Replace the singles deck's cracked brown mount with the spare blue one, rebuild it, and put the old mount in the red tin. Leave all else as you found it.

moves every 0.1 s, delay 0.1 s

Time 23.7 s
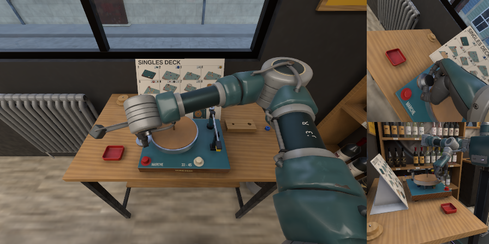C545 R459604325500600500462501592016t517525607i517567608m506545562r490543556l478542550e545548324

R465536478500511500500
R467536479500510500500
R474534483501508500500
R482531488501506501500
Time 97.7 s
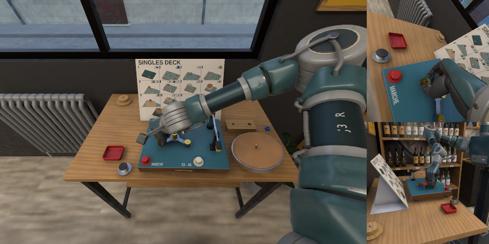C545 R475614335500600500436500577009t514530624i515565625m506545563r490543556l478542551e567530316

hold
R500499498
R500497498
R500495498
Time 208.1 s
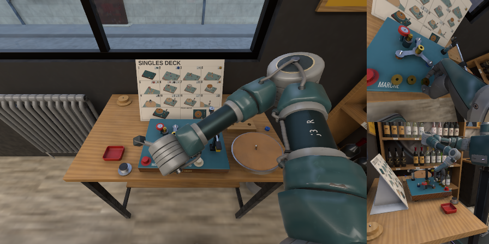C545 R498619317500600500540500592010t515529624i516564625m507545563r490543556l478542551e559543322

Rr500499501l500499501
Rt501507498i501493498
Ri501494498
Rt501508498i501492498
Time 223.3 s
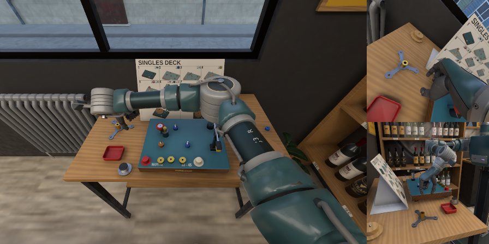C545 R443610354499600501508499600021t515521624i515573626m506543574r490540566l479540559e527555324

R545485472499518499500
R545486472500519499500e525486501
R545489471500518499500e524474499
R540497473499516499500e519469497
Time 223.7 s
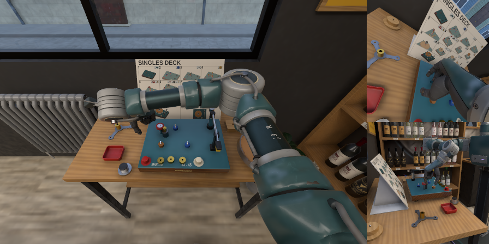C545 R463605342499600501534499594021t515521624i515573626m506543574r490540566l479540559e538548325

R534507478499514499500e514474496
R522515486499510499500e508485498
R511519492499505499500e500492499
R503514496e496495499
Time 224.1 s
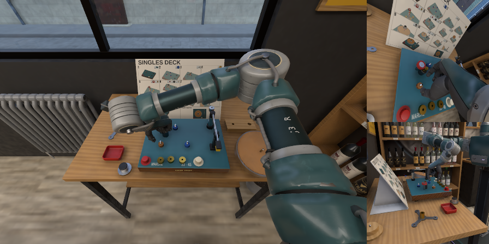C545 R475608335500600501549500587021t515521624i515573626m506543574r490540566l479540559e542541324

hold
R500499499
hold
hold
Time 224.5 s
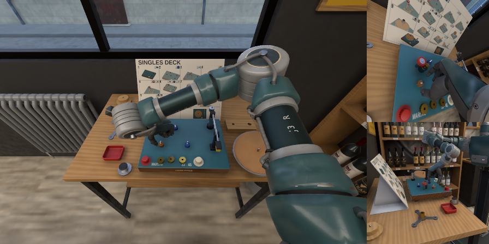C545 R476610335500600500550500587021t515521624i515573626m506543574r490540566l479540559e542540324

hold
hold
hold
hold
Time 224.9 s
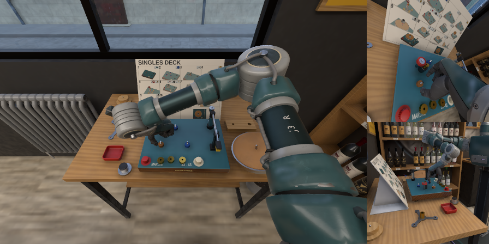C545 R476610335500600500550500587021t515521624i515573626m506543574r490540566l479540559e542540324

hold
hold
hold
hold
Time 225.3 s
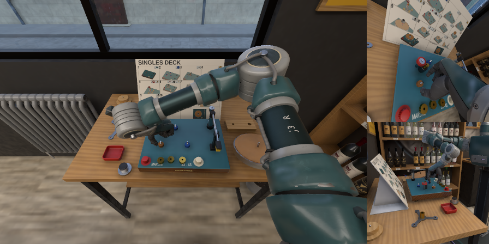C545 R476610335500600500550500587021t515521624i515573626m506543574r490540566l479540559e542540324

hold
hold
hold
R499505499t500504500i500494499
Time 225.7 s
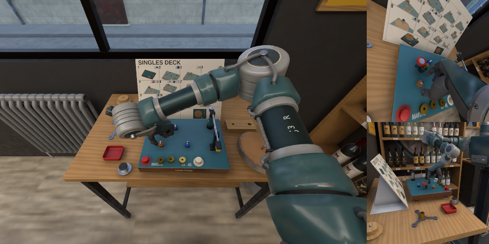C545 R476610335500600500550500587021t515521624i515573626m506543574r490540566l479540559e542540324

R499511499t500505500i500493499
R499515499
R499515499t500504500i500496500
R499513498t500504500i500496500
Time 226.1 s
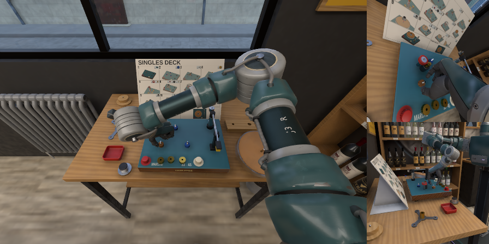C545 R476615335500600500550500587014t515526624i515566625m507543574r490540566l479540559e540543324

R499509499t500504500
R500505499t500504500i500496500
Rt500504500i500501500
Rt500501500i500499500
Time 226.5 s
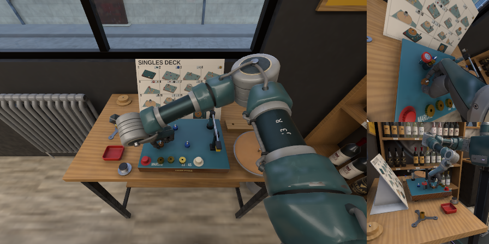C545 R476619335500600500550500587008t515530625i515563625m507543574r490540566l479540559e540544324

Rt500504499i501495499m500500499r500500499
R499500499t500507498i501490498m500500497r500500497l500500497
hold
Rt500509498i501491498m500500497r500500497
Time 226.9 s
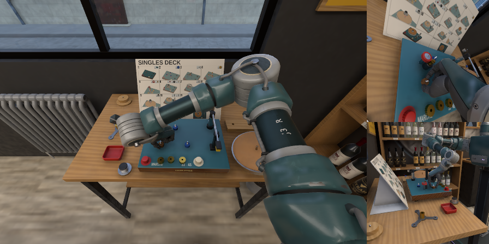C545 R476619335500600500550500587007t515531624i516562625m507543572r490540564l479540557e540544324

Rm500500497r500500497l501501498
Rt501509498m500500497l501501498
Ri501491497m500500497r500500497l500501498
hold
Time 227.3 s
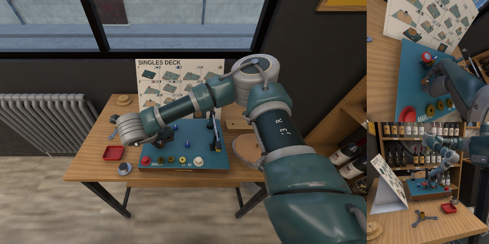C545 R476619335500600500550500587006t515531624i515562626m507543569r490540561l479541555e540544324

Rm500500497r500501497l500500498
hold
Rm500500497r500501498l500501498
R499495498
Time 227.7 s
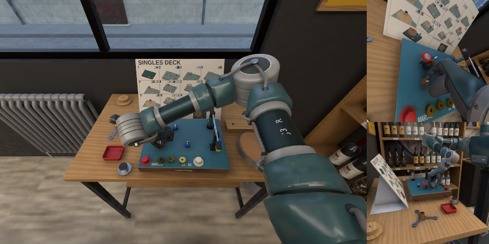C545 R476619335500600500550500587006t515531624i515562625m507544566r490541558l479541553e540544324

R499489498m500501498r499501498
R499484499
R499481499
R496479499500498500500
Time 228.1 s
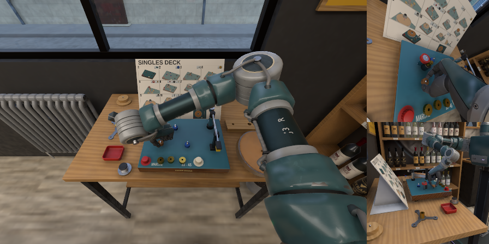C545 R475614335500600500550500587007t515532624i515562625m507544563r490542556l478542551e541541324

R492479498500494500500
R481488498500487500500
R469501497500481500500
R459510496500476500500
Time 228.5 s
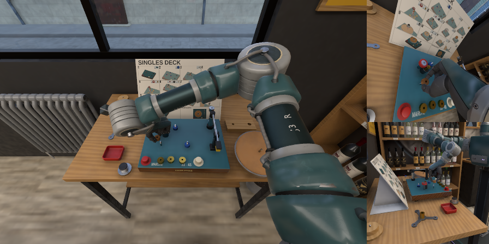C545 R470608334500600500538500593007t515532625i515562625m507545563r490542556l478542551e538538324

R455514496500472500500
R454515496500470500500
R455514496500470500500
R455514495500470501500
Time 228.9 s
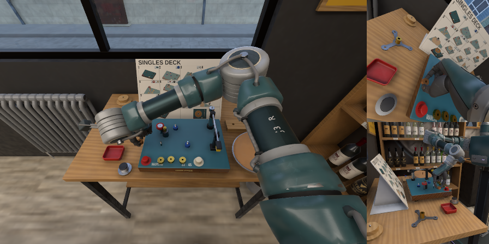C545 R451613333501600500498500600007t515532625i515562625m507545563r490542556l478542551e529542324

R455515495500470501500
R458514496500472501500
R463512497500476501500
R471509497501481501500
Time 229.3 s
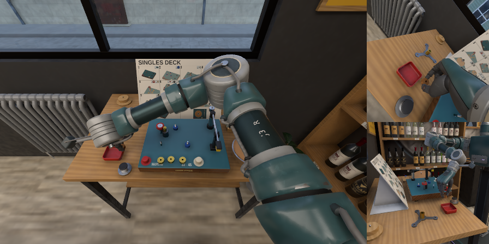C545 R433619331501600499457501590007t515532625i515562625m507545563r490542556l478542551e521546323

R478507497501485501500
R487504498500491501500
R494501499
R499500499
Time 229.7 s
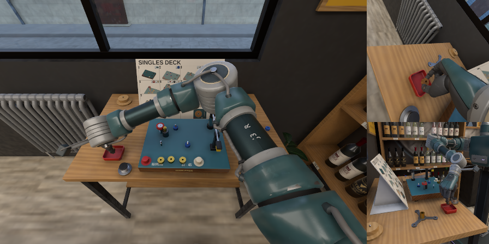C545 R425622331500600500441500581007t515532625i515562625m507545563r490542556l478542551e519548323

R500500499
hold
hold
hold
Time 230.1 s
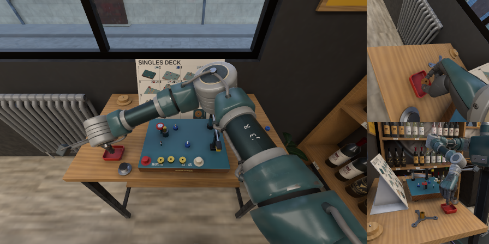C545 R425622331500600500441500581007t515532625i515562625m507545563r490542556l478542551e519548323

hold
hold
hold
hold
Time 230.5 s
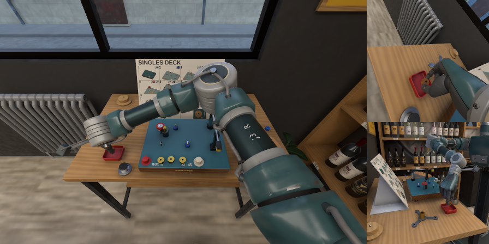C545 R425622331500600500441500581007t515532625i515562625m507545563r490542556l478542551e519548323

R499507502
R498513504
R498516503
R499513501
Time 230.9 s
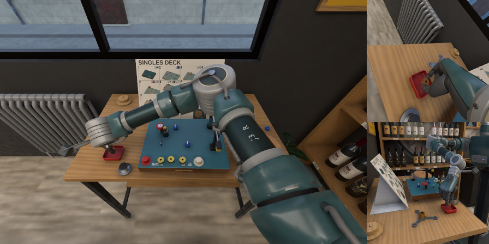C545 R425626332500600500441500581007t515532625i515562625m507545563r490542556l478542551e518551323

R500508499
hold
hold
hold
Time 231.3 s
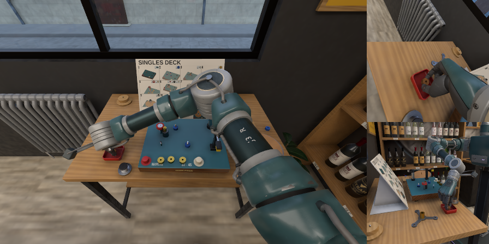C545 R425629332500600500441500581007t515532625i515562625m507545563r490542556l478542551e518552323

hold
R499500499
R499501499
R500503499
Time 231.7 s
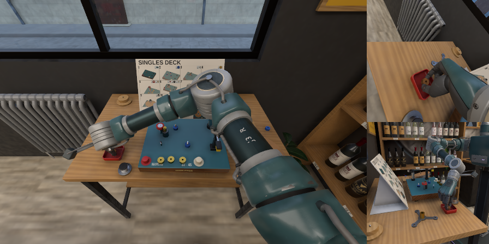C545 R424629332500600500441500581007t515532625i515562625m507545563r490542556l478542551e517553323

R500503499
R500503499
R500502499
R500502499
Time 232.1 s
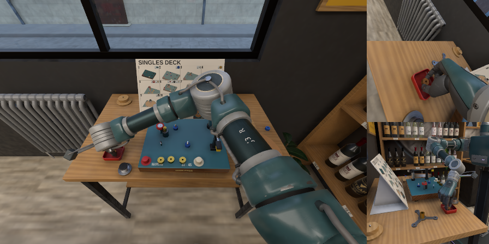C545 R424630332500600500441500581007t515532625i515562625m507545563r490542556l478542551e517553323

R500503499
R500500499t500508498m500501499r500501500l500500499
hold
hold
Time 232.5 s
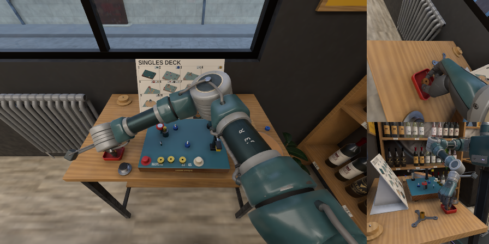C545 R424630332500600500441500581007t515531625i515562625m507545563r490542556l478542551e517553323

hold
hold
hold
hold
